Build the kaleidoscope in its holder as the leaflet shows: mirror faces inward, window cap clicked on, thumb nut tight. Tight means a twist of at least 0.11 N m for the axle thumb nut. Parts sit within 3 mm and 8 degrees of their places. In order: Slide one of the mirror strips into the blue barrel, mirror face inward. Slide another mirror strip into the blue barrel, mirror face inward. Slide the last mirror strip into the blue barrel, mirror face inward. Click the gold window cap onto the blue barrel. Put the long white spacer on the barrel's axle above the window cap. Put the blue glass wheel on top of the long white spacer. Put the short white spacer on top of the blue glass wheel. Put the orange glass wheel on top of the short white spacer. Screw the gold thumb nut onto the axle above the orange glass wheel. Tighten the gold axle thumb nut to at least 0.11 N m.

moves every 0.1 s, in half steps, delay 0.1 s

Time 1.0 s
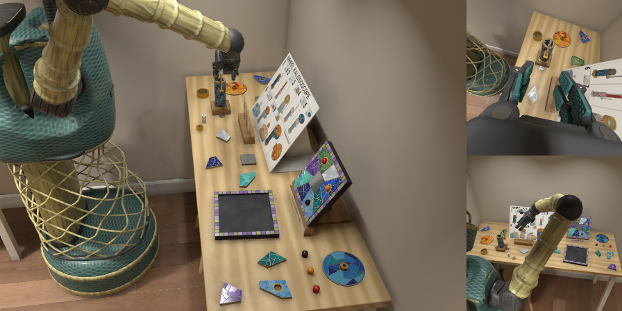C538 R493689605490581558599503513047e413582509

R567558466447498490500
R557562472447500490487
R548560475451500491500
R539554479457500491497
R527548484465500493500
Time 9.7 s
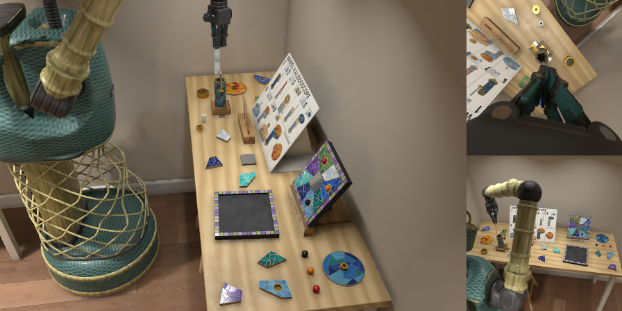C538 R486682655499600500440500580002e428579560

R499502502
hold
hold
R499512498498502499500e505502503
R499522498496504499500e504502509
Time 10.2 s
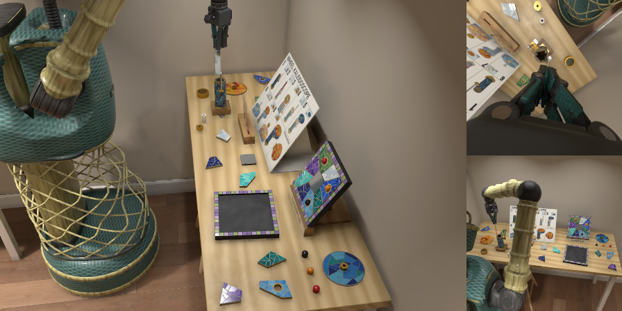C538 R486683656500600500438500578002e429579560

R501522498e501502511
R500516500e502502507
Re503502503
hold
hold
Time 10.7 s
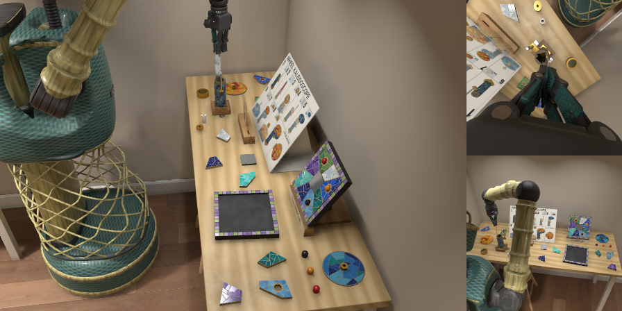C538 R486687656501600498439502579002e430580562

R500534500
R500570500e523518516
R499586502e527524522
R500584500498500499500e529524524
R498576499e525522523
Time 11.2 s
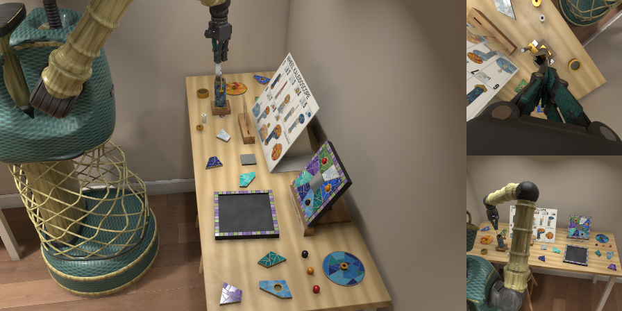C538 R486700656500600498439502579002e434583565

R499564502e522518520
R500548500
R500530500
R498514499
R498502499500500500510
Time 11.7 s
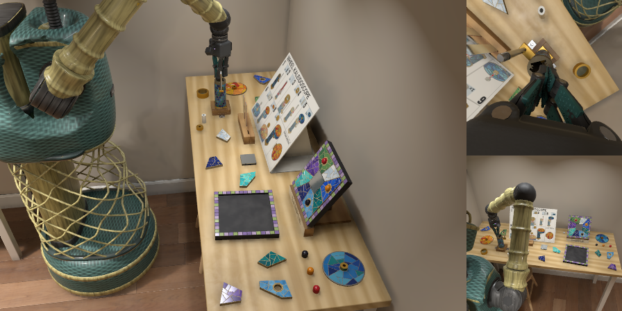C538 R486716656501600498439502579002e440588570

R500500500500500500506
hold
hold
hold
hold
R507482498500508500500
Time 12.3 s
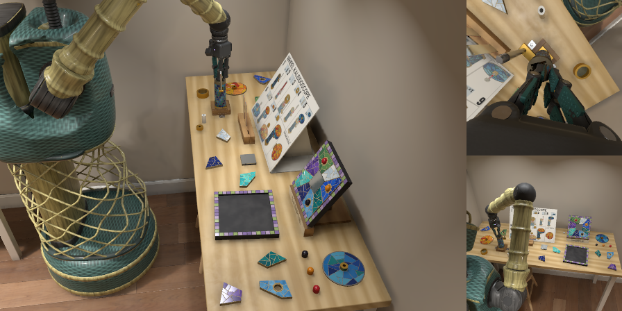C538 R486716656501600498439502579012e440588570

R516462494502518499500
R533454486502538499500
R547456477502558501503e479482501
R556460469502570501500e477482502
R553464456500574500500e474480505
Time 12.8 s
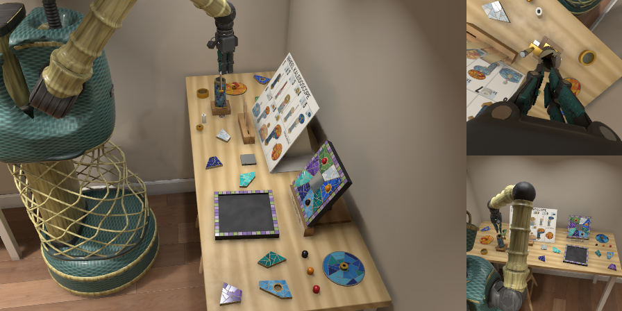C538 R493707653501600499464501593014e435584570

R543474439500576500500e470478503
R534488426500576500500e469476498
R526500416500576500500e468476496
R522504411500576500503e470478496
R519506406500576500500e472480497
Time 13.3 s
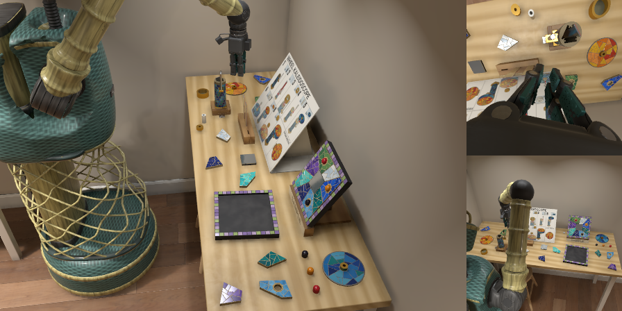C538 R504702635500600499537500593015e428579569

R518508408500576500504e475484502
R519516420500576500500e484490514
R519524437500574500500e493498525
R516528457498566499500e501504533
R514530471498554499500e507508537
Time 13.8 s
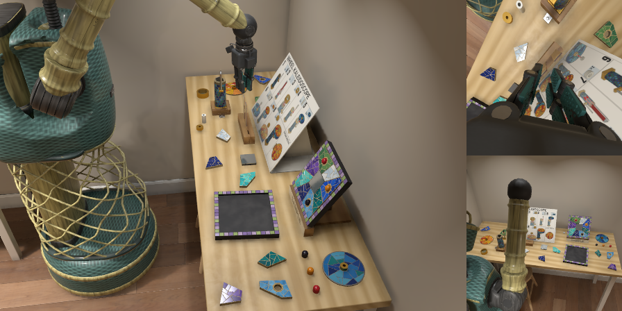C538 R510705612500600501590500544019e423575571

R508530484500538500500
R504526491500522500500
R501516496
R500506500498502499500
R500500500
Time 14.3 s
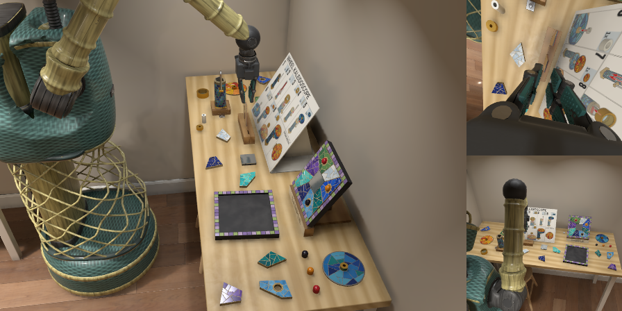C538 R512712607500600500599500513019e425577577

R500498500500500500500
R500504500500500500495
R499526502
R501544502
R501542502
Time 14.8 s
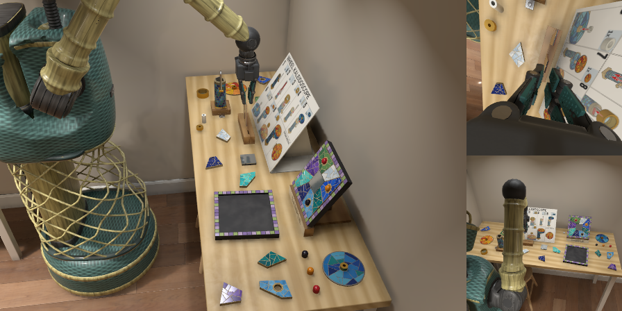C538 R512715607500600500599500513014e426578578

R500528500502500501486
R498512499
hold
hold
R499498502
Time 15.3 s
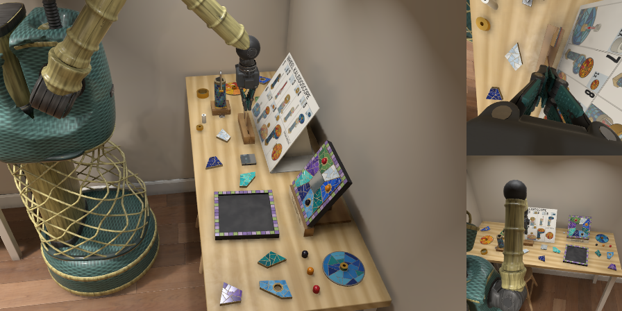C538 R512721607500600501599500513002e430581578

R500470500
R500436500
R498414501500498500500e459468483
R498412501498490499500e461470475
R496424507500462500500e471478459
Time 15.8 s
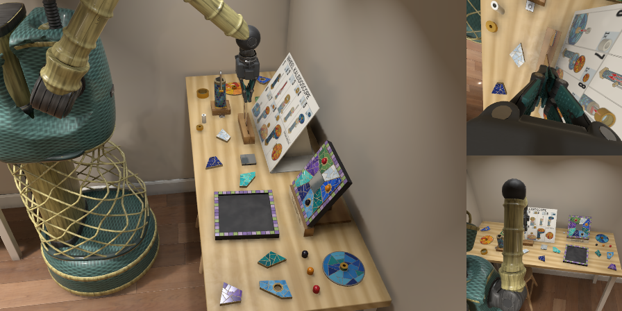C538 R512709607500600501599500514002e423576577

R493438513500434500500e484486442
R492450516500420500500e497496433
R491460518500416500500e506502431
R491470520500418500500e511506437
R488472522500418500500e514510440
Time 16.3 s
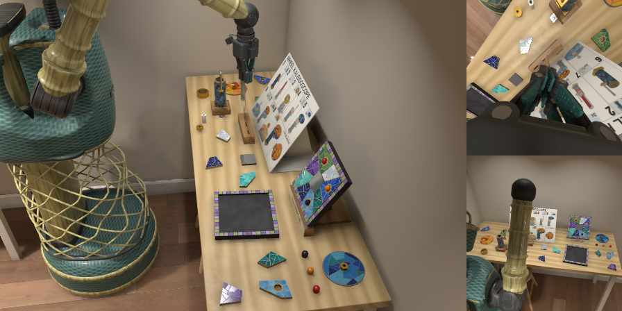C538 R510693611500600500574500567002e419573562

R485472525500418500500e515512442
R483474526500418500500e516514446
R482478530500418500500e519518453
R479480534500416500500e519520458
R478482536500416500500e523522461
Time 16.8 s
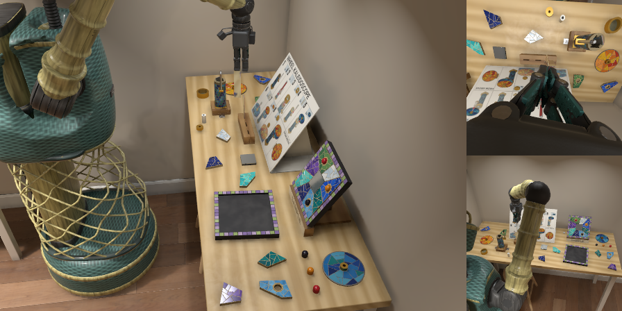C538 R506686618500600500503500600002e423577547

R476482537500418500500e526524465
R476482537500418500500
R478484538500416500500
R478482536500416500500
R478482536500418500500e531530477
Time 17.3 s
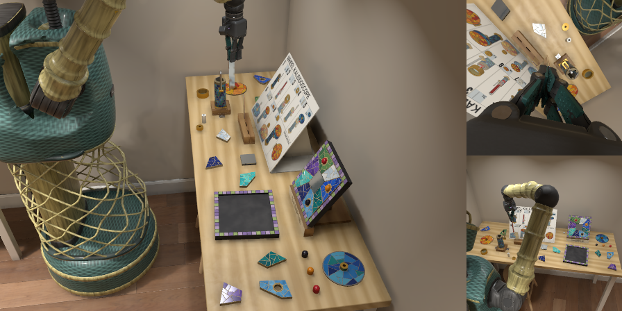C538 R500681628500600500430500571002e430583538

R476482537502418501500e533532478
R476484535502418501500e531530485
R478484538500416500500e531530492
R478484538500418500500e530530496
R476486535500418500500e530530497
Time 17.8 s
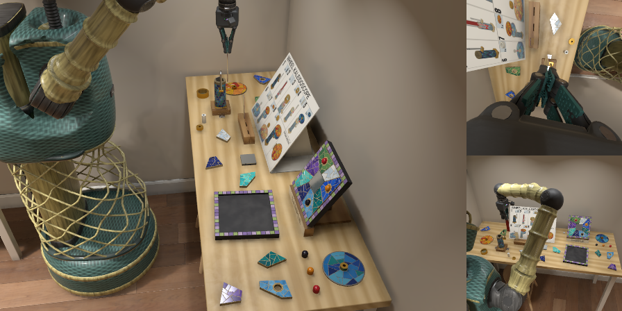C538 R493676638500600500400500499002e438590534

R474488535501416498500e529530499
R471498532501418498500e531532500
R468512529500420500500e533534500
R467522522500426500500e531534500
R469528517500438500500e525530498
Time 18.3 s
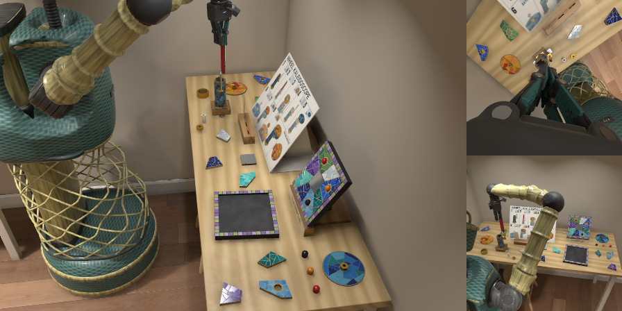C538 R485675647500600500431500427002e446599534

R477528510500456500500e521524499
R486526507500474500500
R493516502
hold
R498498501500500500500
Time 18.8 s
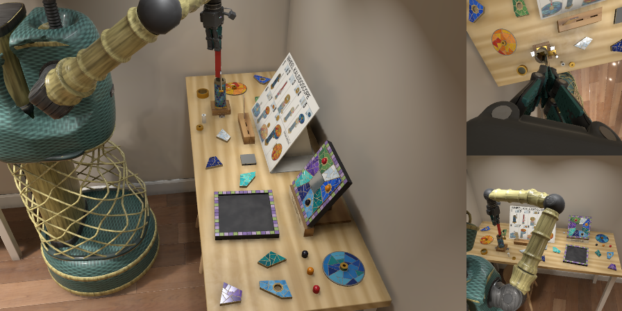C538 R480682649500600500462500408002e451604534

R499500502
hold
R500510500
R499518502501500498500
R499520504
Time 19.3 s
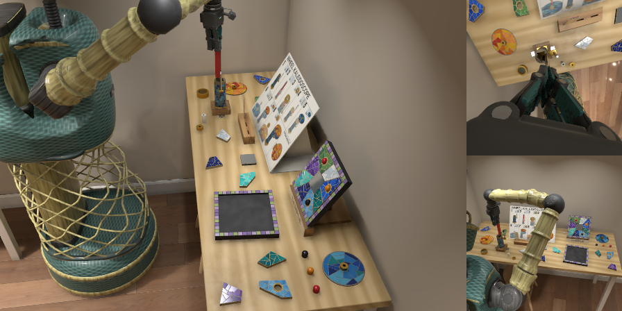C538 R480682650500600500462500408002e451605534

R499518502
R500514500
R500512500
hold
hold
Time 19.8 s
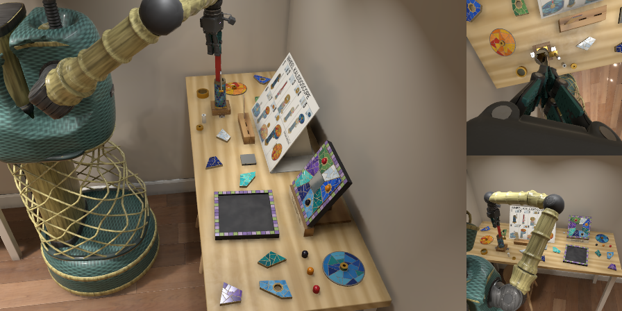C538 R480687650501600500462501408002e452606535

hold
R498534499e513518499
R499570502
R501588502
R499584502e525530509
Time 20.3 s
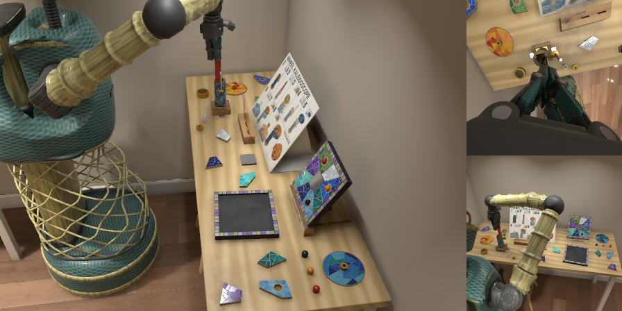C538 R480695650501600500462501408002e455609535

R498574499e521530506
R500564500e517526505
R500548500
R498530499
R498514499
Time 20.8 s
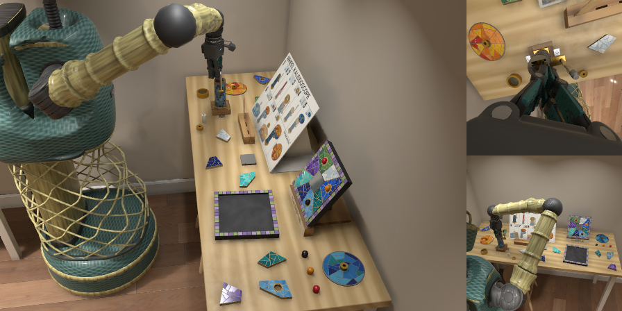C538 R480714650501600500462501408002e460616538

R500504500500500500510
R500500500500500500506
R498502499
hold
hold
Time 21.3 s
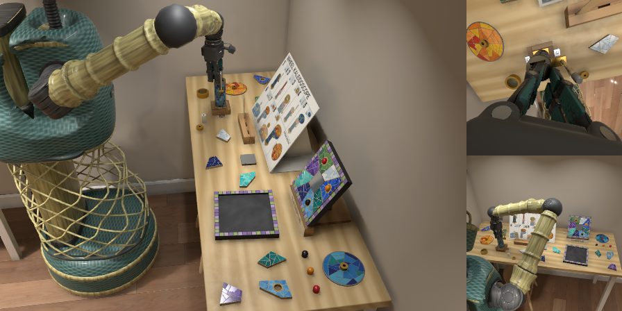C538 R480716650501600500462501408016e460616538

R500502500500500500494
hold
hold
R505480505500506500500
R513460512500516500504
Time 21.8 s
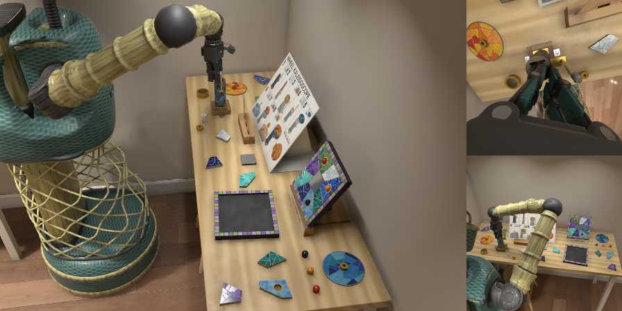C538 R480716650501600500462501408010e460616538

R525450521502532501500
R537452524501546502505e491480525
R547464508499548502500e493484517
R550478484499544502500e492488500
R558488453500546500500e490492477
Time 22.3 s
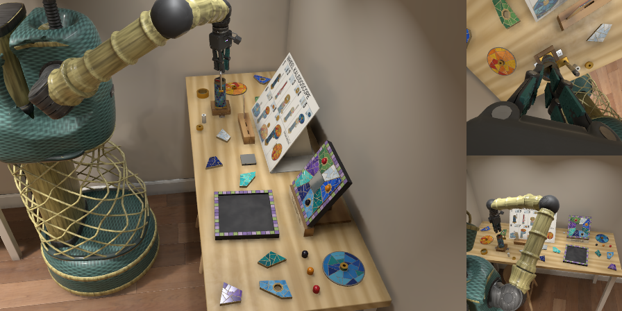C538 R488705654500600500435501424015e458611542

R564496430500548500504e488496460
R564506424500550500500e488498458
R557516426500552500500e491498463
R541526438500550500500e493498473
R527534451500544500500e494500482
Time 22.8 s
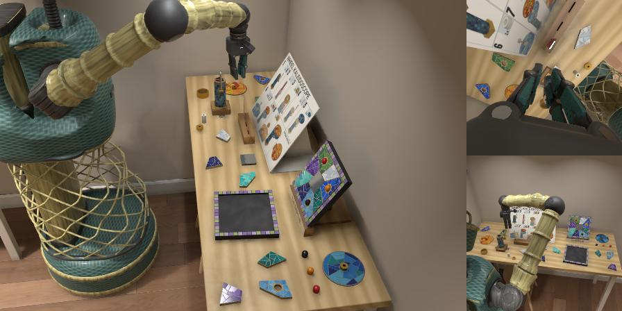C538 R505705636500600501407500463019e455610533

R517534467498530499500e498504491
R508526484498516499500
R502514494
hold
hold
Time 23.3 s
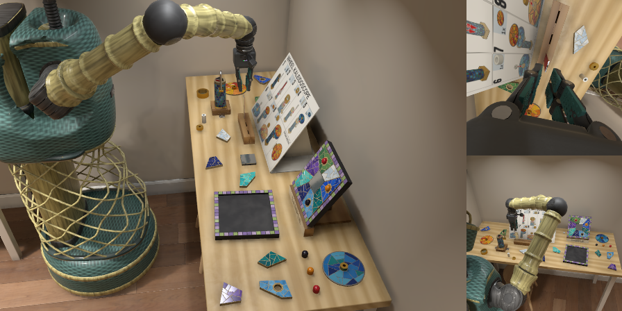C538 R509713628500600500401500487019e455611530

R498526499500500500496
R498548501500498500500
R498546501
R498528499500500500485
R498512499
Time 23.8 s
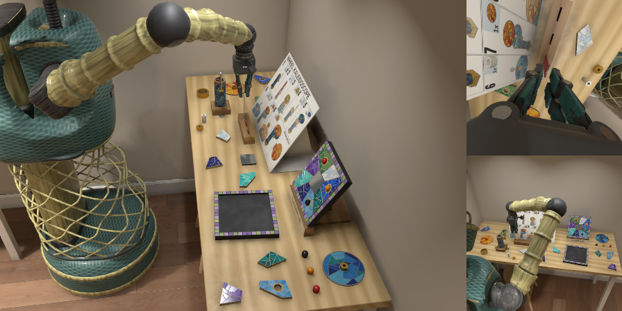C538 R509720628500600500401500486015e456613532

R500504500
hold
R500498500
R500470500e494494490
R500438500e485482486
R500418500e476472489
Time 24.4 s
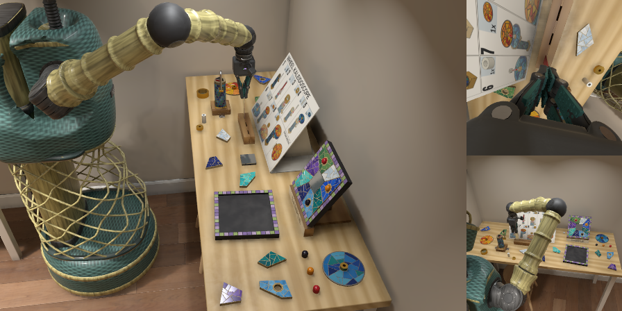C538 R509719628500600500401500486002e456613531

R495414505e475470493
R485418517
R474426535
R459428555
R447430569e479462540
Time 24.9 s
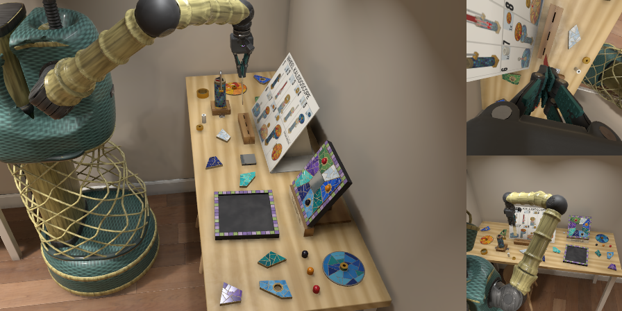C538 R506697632500600500401500486002e450604531

R441436573e482468543
R444448572e484472543
R453466562
R462480550
R475496533
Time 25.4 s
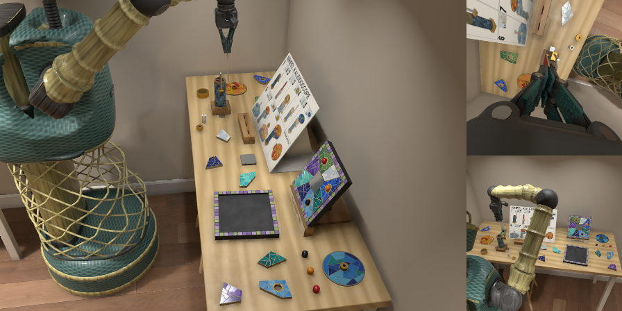C538 R491682650500600499401500486002e444595543

R485508519
hold
hold
hold
R500510500502502501500
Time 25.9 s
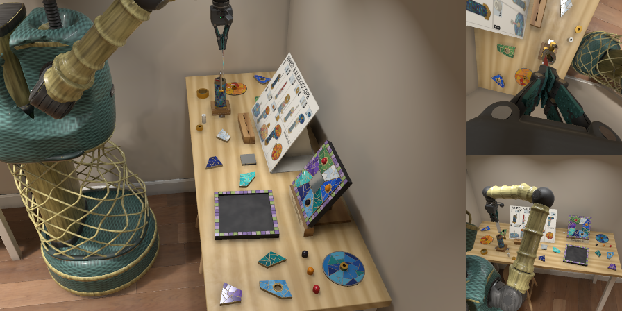C538 R487682655500600500401500486002e444593547

R500520500501502502500
R500520500
R500516500499500502500
R498512501
R499510502
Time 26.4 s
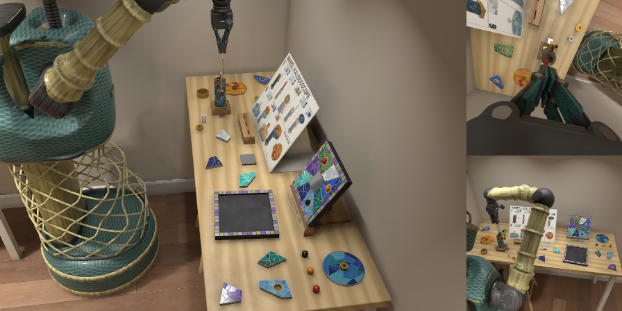C538 R487686655498600500401498487002e445595547

R500506500
hold
R500500500
hold
R500506500
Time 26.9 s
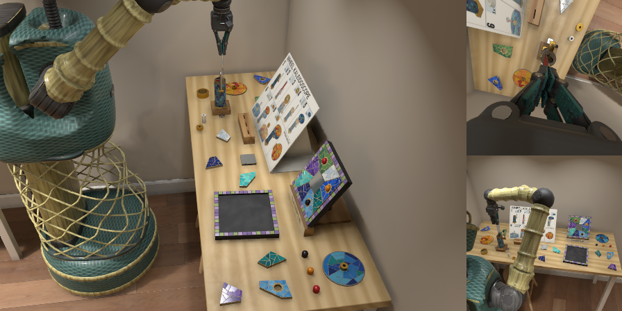C538 R487687655498600500401498487002e446595548

R500534500e515514500
R500566500e524524504
R502584501e524528511
R499584502e523526514
R498574501e521524514
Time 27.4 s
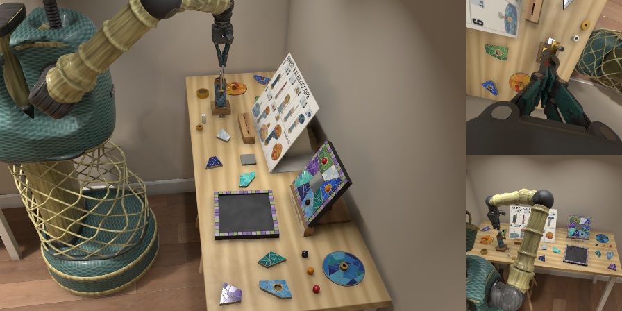C538 R488702655498600500401498487002e450600549

R498564501
R500546500
R500530500
R498514499
R498504499500500500510
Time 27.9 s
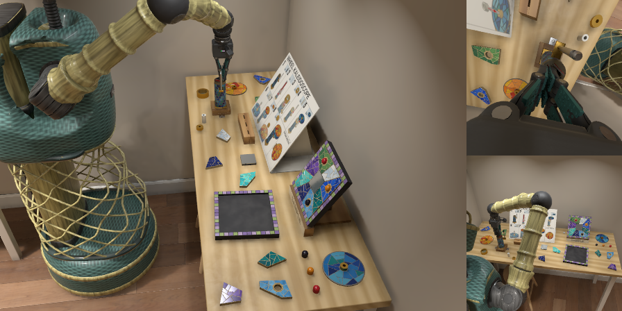C538 R487716655498600500401498487002e454605552

R500502500500500500506
R502502501
hold
hold
hold
hold
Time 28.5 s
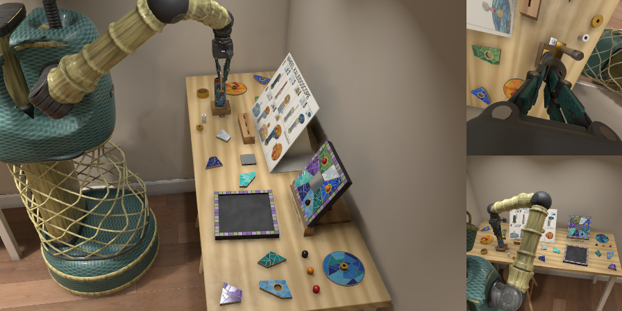C538 R488716655498600500401498487011e454605553

R495484503496486499504
R490468508492468498512
R483470516489446495500e500498516
R476482521484430492508e503500528
R470500527483422487500e500498539
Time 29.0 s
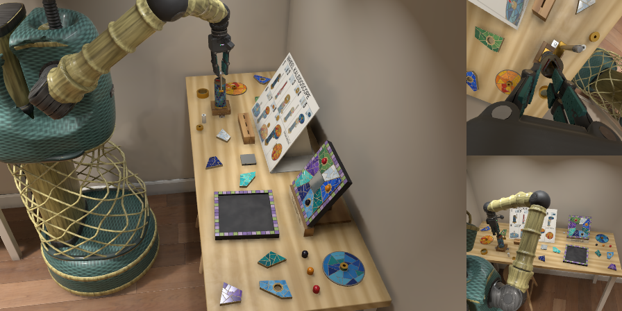C538 R485711658502600494410499457027e454604555

R465512532485422486509e498494541
R461516531486422484500e496494538
R465518532489422480508e494492531
R466526534493422480500e495496528
R469530537495424478508e498498522
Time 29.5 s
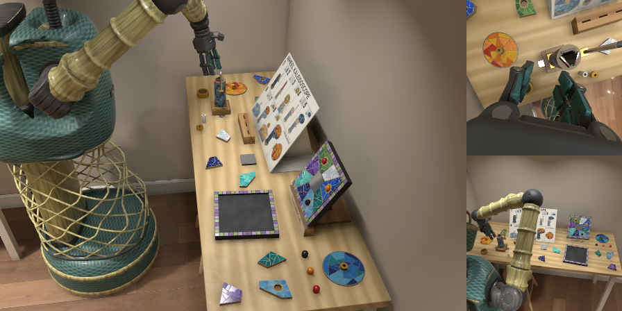C538 R476715666525596490464500407049e453603565

R473540538500422477500e503506519
R477550539502422478509e509514513
R477554539506422479500e515522506
R479556542509424482506e523530500
R480552538511430482500e529538491
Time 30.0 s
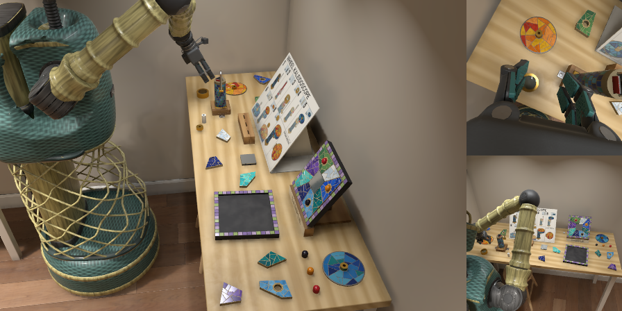C538 R469728677543589517538500407069e455605570

R481548532510438484500e533546484
R488540524508456492500
R493532513507474496500
R497518505
R499506502502498501503
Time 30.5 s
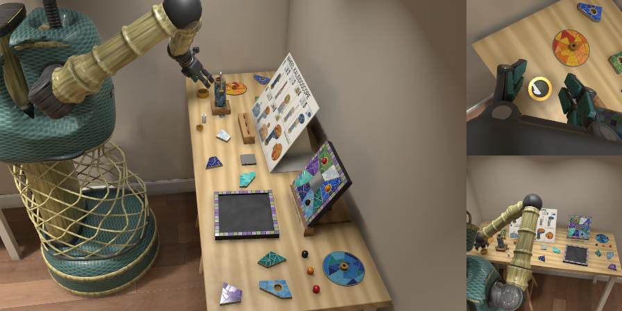C538 R465739684538583541573499432072e462615568

R502500501
hold
hold
hold
hold
R501518498500500500496
